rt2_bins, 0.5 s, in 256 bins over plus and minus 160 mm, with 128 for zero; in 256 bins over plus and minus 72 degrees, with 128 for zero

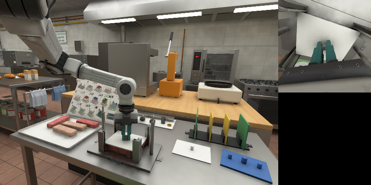R 659 -60 66, -1 0 -100, 51 -86 0, 13. Base. Camera 159 -352 400, 88 41 -22, 43 -90 3

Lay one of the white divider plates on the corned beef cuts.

0 128 128 128 128 128 128 179 128 128 128
